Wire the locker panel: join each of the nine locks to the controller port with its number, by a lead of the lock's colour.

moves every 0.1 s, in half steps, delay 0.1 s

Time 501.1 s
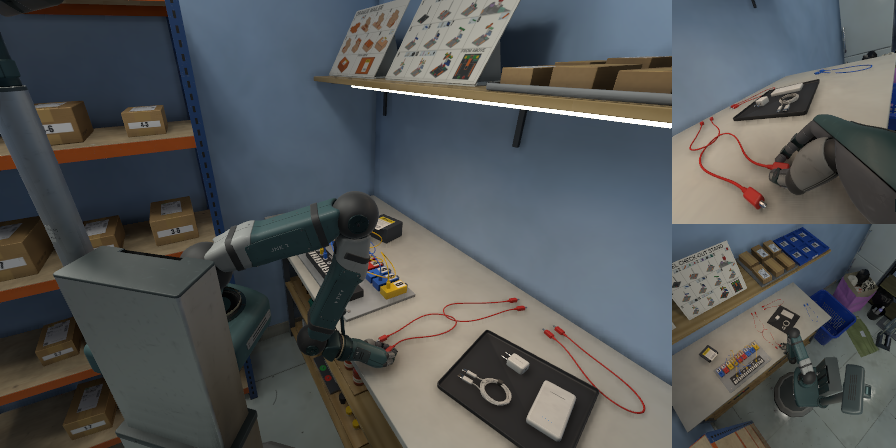C527 R531679420558552563572505430000t515536624i517559625m507544568e507569409

R500498500488494507500m500500497
R500496500483492511500
R500496500481490514500
R502496499479488516500t503514495m500501499
R501496497477486517500
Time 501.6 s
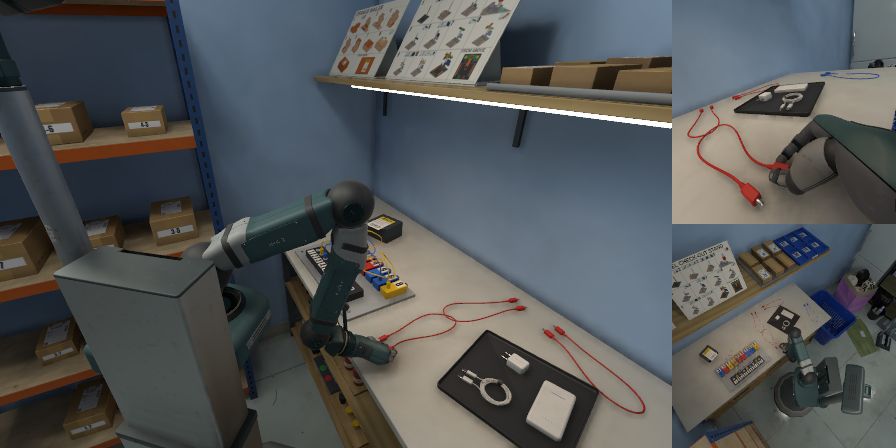C527 R531679420551562560575502434000t515536624i516559625m507544564e504561408

R499496498477486517500
R500496500479486516500
R500498500479484516500
R500498500478484514500
R500498500480482513500
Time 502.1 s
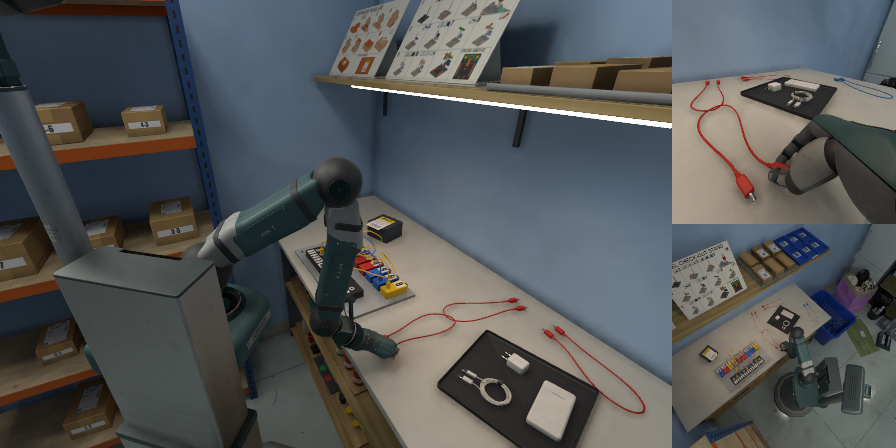C527 R531678419533579551583501444001t516536624i516559625m507545563e498550407

R500498500480482513500
R500498500480480510500
R500498500479480508500
R500500500481480507500
R500500500481478507500
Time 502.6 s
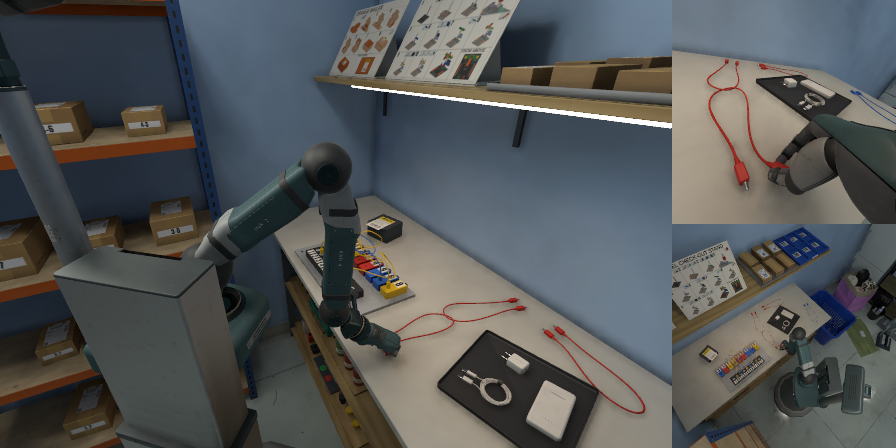C527 R530678419515592537592501461001t517536624i516559625m507545563e493543407

R501500502481478507500t500514495
R501500502483478506500
R501500502482478505500
R498500501482476505500
R498500501483476503500
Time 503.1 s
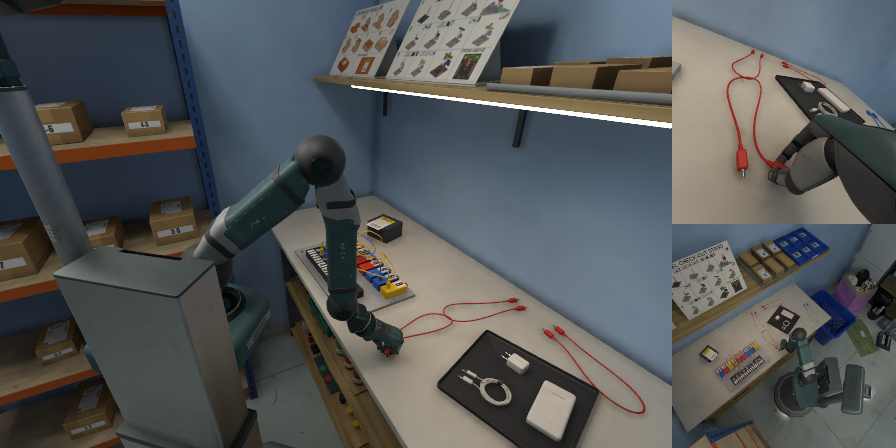C527 R530678418503597523598501481001t517536624i516558625m507545563e490540408

R499500503482476502500
R499500503484476501500
R498500501484476501500
R497500502483476499500
R497500502485474498500
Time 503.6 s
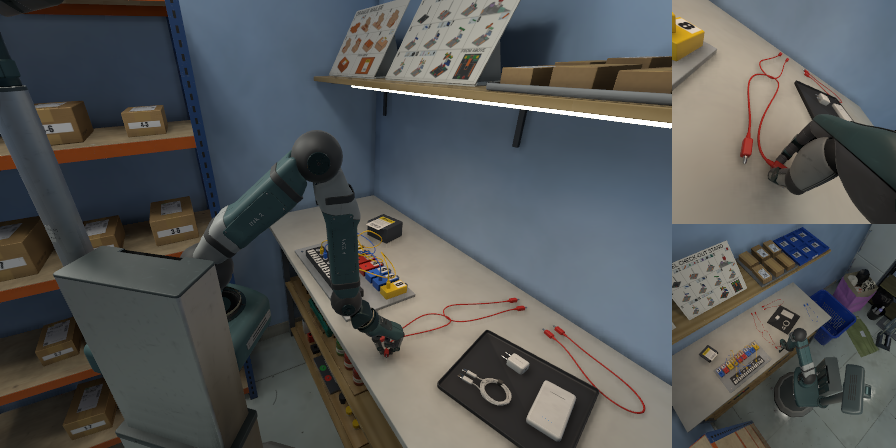C527 R529678418498600506600502503001t517536624i516558625m507545563e488538408

R498500501485476498500t499514495
R498500501485476498500
R497500502483474496500
R497500502483474496500
R497502502485476495500
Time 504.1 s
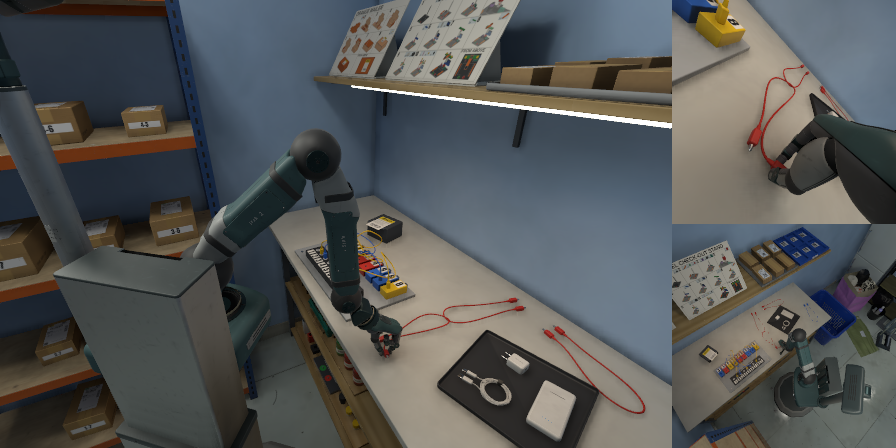C527 R528678418501600490596501526001t516536624i516558625m507545563e488538410

R496502500484476493500
R494502502484476493500
R494502502484476493500
R496502500485476491500
R496502500485478491500
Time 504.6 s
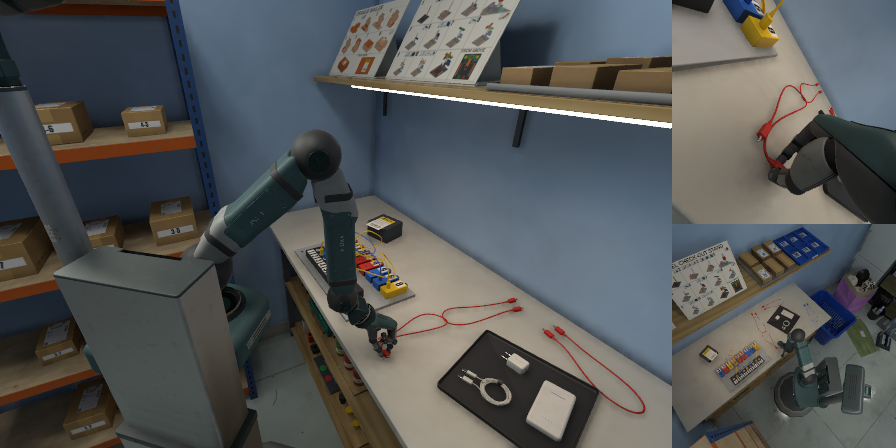C527 R528678418511597477588502548001t516536624i516559625m507545563e488538411

R497502502485478491500
R497502502484478489500
R494502502484478486500
R494502502484478486500
R497502502484480486500
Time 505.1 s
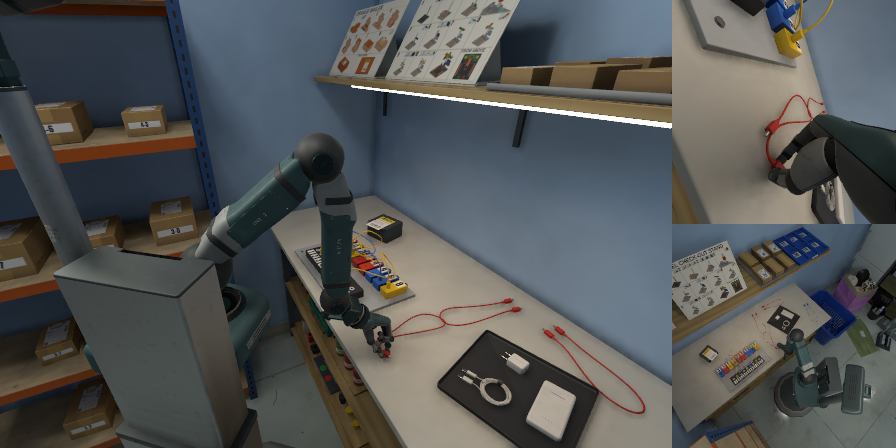C527 R527678417527590467576501565001t516536624i516559625m507545563e490540413

R496504500485480484500
R496504500485480484500
R496502500485482484500
R496502500486482481500
R496504500486484481500
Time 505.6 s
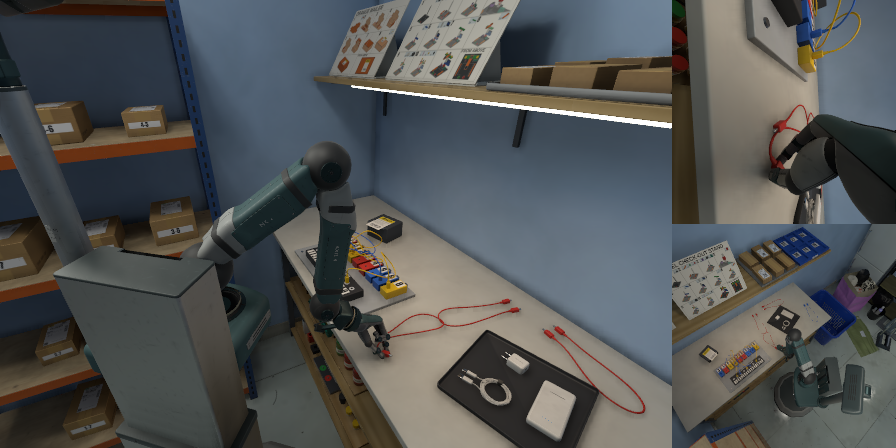C527 R527678418546580461563502578001t516536624i516559625m507545563e493545415

R496504500486484481500
R496504500487486480500
R497504499487488480500
R497504499490492485500
R500502500495496492500
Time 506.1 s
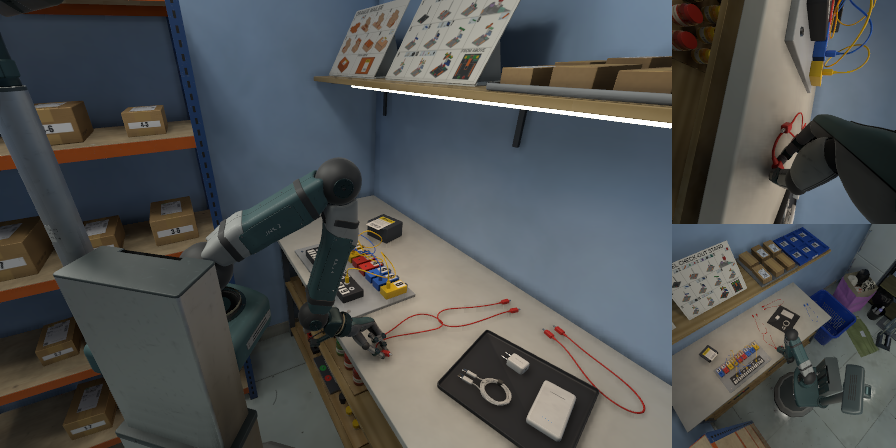C527 R526678418563566459553502585001t515536624i516559625m507545563e499555418

R500502500498498497500
hold
R500500500
hold
hold
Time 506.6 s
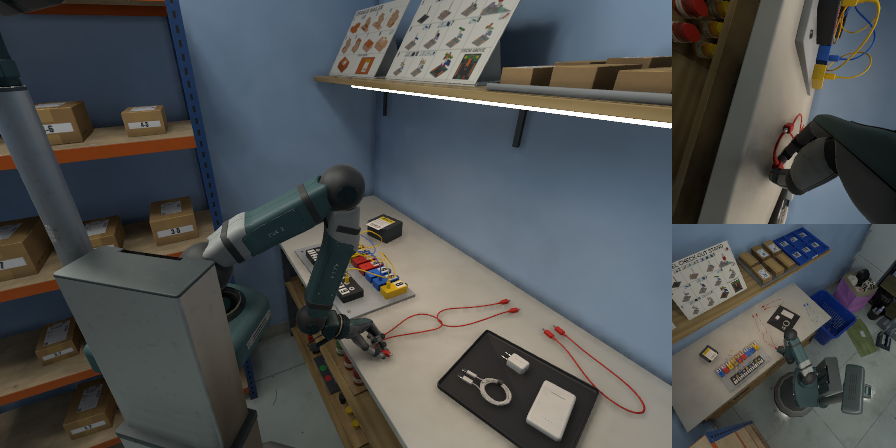C527 R526679418568561459550502587001t515536624i516559625m507545563e500558418

hold
hold
hold
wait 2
Rt500513496i503483494
hold
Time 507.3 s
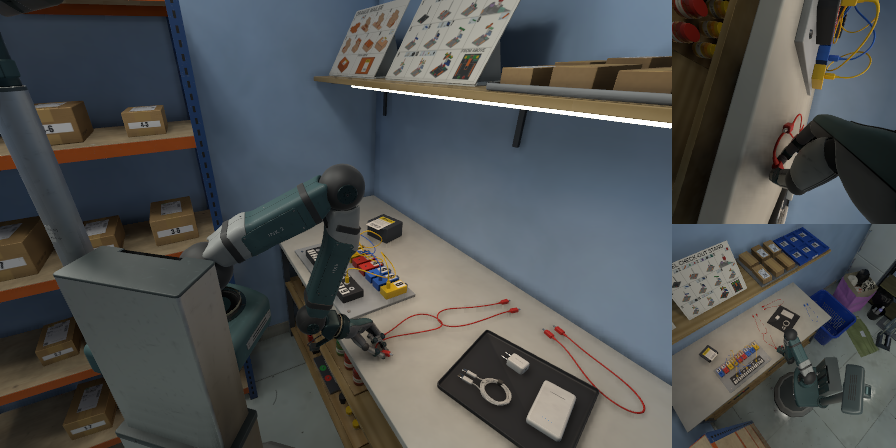C527 R526679418568561459550502587001t515536624i516559625m507545563e500557418

hold
hold
hold
hold
hold
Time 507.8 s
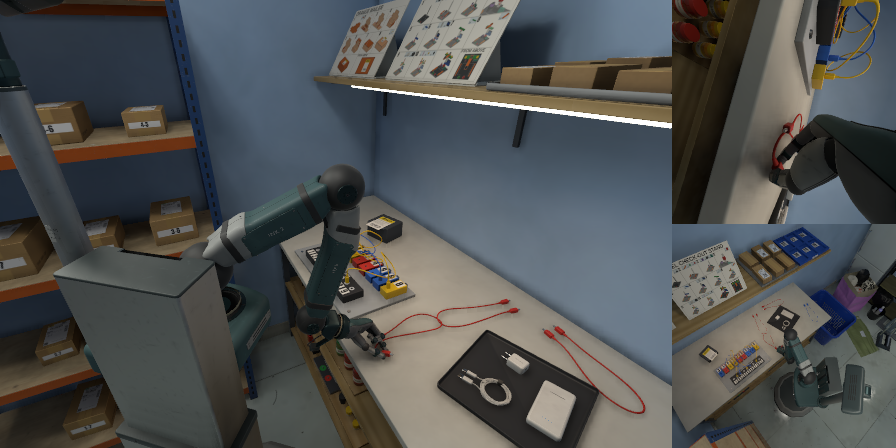C527 R526679418568561459550502587001t514535624i516558625m507545563e500557418

hold
hold
hold
hold
hold
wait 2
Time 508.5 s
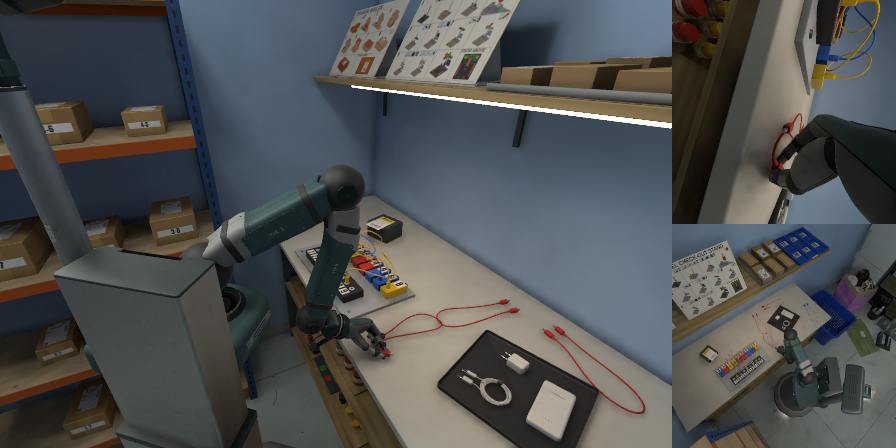C527 R526679418568561459550502587001t514535624i516558625m507545563e500557418

hold
hold
hold
Rt502514495
hold
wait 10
